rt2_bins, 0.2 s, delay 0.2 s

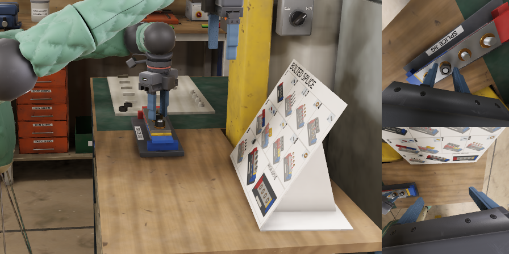R 605 -713 332, 0 0 -100, 0 -100 0, 110. L 556 -345 81, -1 1 -100, 81 58 0, 36. Camera 164 -1978 581, 27 91 -30, 96 -28 3

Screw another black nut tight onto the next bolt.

0 128 128 128 128 128 128 0 128 127 128 128 127 210 171
